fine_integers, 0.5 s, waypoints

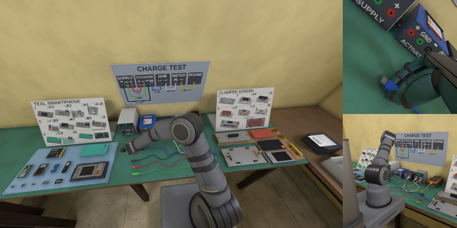R 425 292 12, 0 0 -100, 98 -20 0, 10, tips 13 27 104, 19 50 105, 5 50 105. Base. Head -6 44. Camera 21 151 689, 72 -7 -70, -10 -99 0
42520,29199,1216,24331,19845,16,1010,1258,2730,10395,1907,4983,10535,524,5017,10488,0,0,0,-1009,7692

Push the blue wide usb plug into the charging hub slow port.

42543,29180,1191,24334,19840,7,0,1757,5415,9206,1715,3623,9972,451,3812,9912,-3,-2,-1,-1005,7691
